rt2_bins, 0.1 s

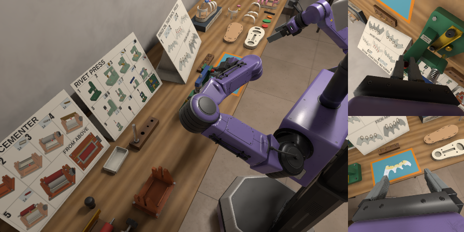R 411 -399 996, 67 6 -74, 9 -100 0, 94. L 482 -11 958, 77 -17 -61, -21 84 -50, 16. Base. Camera 51 756 1649, 43 -50 -75, -75 -66 0

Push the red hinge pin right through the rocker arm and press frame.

0 128 128 128 128 128 128 0 128 128 128 128 128 128 170 128 128 128
